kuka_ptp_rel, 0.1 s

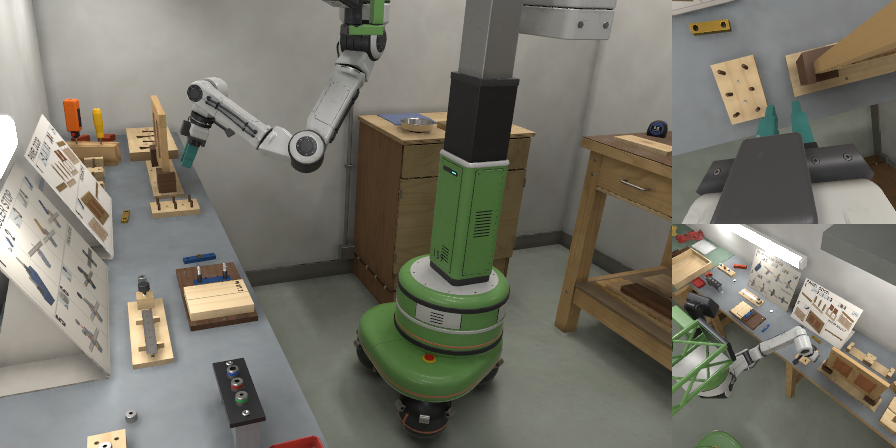R joints -41 38 64 107 -33 -98 -35, 825 -120 124, 35 -13 -93, -6 -99 12, 22. Torso joints 504. Base. Camera 1001 1582 622, -33 -86 -38, -94 35 4

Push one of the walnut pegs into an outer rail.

PTP_REL {A1 -1.36, A2 0.25, A3 1.24, A4 -1.90, A5 -0.06, A6 0.23, A7 3.18}
